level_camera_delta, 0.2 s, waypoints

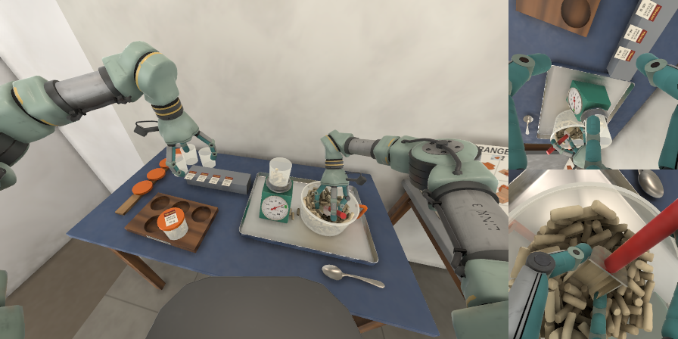R 292 506 373, 6 82 -57, -100 3 -7, 89, tips 0 -11 147, 67 41 144, -53 42 145. L -180 300 403, 7 98 16, -60 -9 80, 96, tips 0 56 146, 48 -28 146, -49 -28 146. Base. Head 0 40. Camera 1368, 0 65 76, 100 0 0

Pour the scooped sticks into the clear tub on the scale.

R504496519512500498485t500522486i499490502m505479502 L501500500500500500501t500500500i500500500m500500500 B500500500 E500500
